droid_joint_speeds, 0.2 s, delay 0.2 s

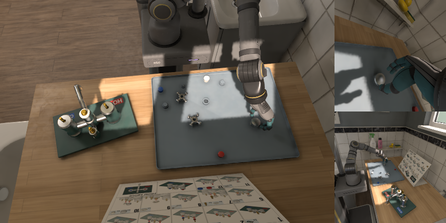R joints 96 -54 114 102 91 37 -58, 483 304 890, 0 0 -100, 84 54 0, 41, tips 13 13 105, 20 66 105, 5 66 105. Torso joints 538. Base. Camera 747 -16 1600, -42 0 -91, 7 100 -3

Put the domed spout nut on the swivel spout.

[0.02, -0.07, 0.10, 0.01, 0.14, -0.08, -0.09, 0.49, 0.000, 0.000, 0.000, 0.000, 0.000, 0.000, 0.000, 0.000, 0.000, 0.000, 0.000, 0.000, 0.00]
